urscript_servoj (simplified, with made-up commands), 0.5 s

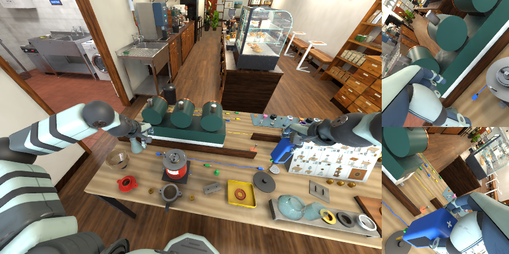R joints 159 53 42 122 62 -5 -28, 469 -272 1197, 0 -1 -100, 100 1 0, 36, tips 6 11 103, 19 59 104, 6 60 104, -8 32 49. L joints 105 64 96 125 84 16 -31, 468 267 1111, -1 0 -100, -100 -1 1, 49, tips 13 2 105, 13 -81 106, 5 -37 62, -9 -34 55. Torso joints 828. Base. Head 10 45. Camera 135 14 1564, 69 12 -71, 17 -98 0
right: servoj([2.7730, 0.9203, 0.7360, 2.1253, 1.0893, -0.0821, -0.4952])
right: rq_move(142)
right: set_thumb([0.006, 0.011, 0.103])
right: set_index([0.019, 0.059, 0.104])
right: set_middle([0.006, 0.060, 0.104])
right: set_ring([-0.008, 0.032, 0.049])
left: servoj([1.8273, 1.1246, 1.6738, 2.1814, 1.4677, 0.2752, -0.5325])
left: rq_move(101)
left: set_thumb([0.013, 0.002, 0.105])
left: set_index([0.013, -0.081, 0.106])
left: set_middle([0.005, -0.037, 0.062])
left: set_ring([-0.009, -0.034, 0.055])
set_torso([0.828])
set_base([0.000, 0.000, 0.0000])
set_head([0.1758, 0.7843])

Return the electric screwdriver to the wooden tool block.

right: servoj([2.7661, 0.9091, 0.7400, 2.1209, 1.0845, -0.0830, -0.4884])
right: rq_move(190)
right: set_thumb([0.012, 0.042, 0.095])
right: set_index([0.018, 0.045, 0.100])
right: set_middle([0.005, 0.046, 0.099])
right: set_ring([-0.009, 0.031, 0.049])
left: servoj([1.8256, 1.1303, 1.6728, 2.1807, 1.4639, 0.2761, -0.5394])
left: rq_move(100)
left: set_index([0.013, -0.081, 0.105])
